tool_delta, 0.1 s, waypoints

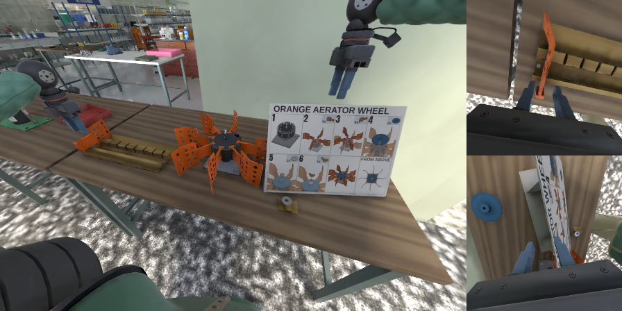R 328 177 498, 0 99 -15, -3 -15 -99, 40. L -647 353 563, 0 100 0, 96 0 -28, 36. Base. Camera 476, 0 66 75, 100 0 0

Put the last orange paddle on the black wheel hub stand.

R500500500499500500500 L500499510500500500500 B500500500
